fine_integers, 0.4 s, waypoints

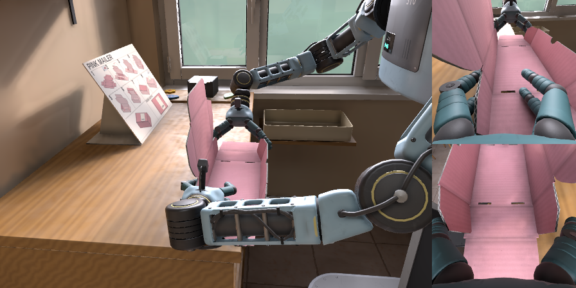R 457 -165 759, 1 69 -72, 100 -2 0, 112, tips 18 -92 115, 19 95 113, -19 91 115, -19 -94 113. L 499 98 771, -3 -94 -33, -100 4 -3, 56, tips 18 36 131, 19 -36 131, -19 -36 131, -19 36 131. Base. Camera 397 731 1181, 13 -90 -41, -99 -13 -3
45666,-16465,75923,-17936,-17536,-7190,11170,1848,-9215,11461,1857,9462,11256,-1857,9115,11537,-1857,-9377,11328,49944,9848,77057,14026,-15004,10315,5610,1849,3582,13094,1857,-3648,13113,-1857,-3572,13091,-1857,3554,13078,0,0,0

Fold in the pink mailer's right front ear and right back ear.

45687,-16126,75766,-18468,-18091,-6595,11170,1892,-9424,11305,1857,7941,12250,-1857,7679,12445,-1857,-7876,12304,49520,9790,75906,14018,-15237,10381,4105,1849,3596,13096,1857,-3092,13092,-1857,-3603,13116,-1857,5550,13076,-16,13,1
